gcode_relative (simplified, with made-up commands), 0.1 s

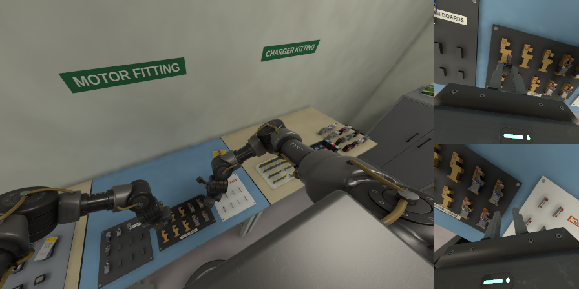R 436 -141 49, 18 16 -97, 68 -73 0, 26. L 432 97 50, 9 0 -100, 0 -100 0, 18. Base. Camera 124 -36 796, 63 -31 -71, -44 -90 0

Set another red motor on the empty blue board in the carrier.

T1 G91 G1 X-9.0 Y-20.3 Z-1.7 A0.0 B-0.1 C-1.0 S25.6
T2 G91 G1 X-11.0 Y-18.3 Z-1.7 A0.0 B0.0 C0.0 S15.8
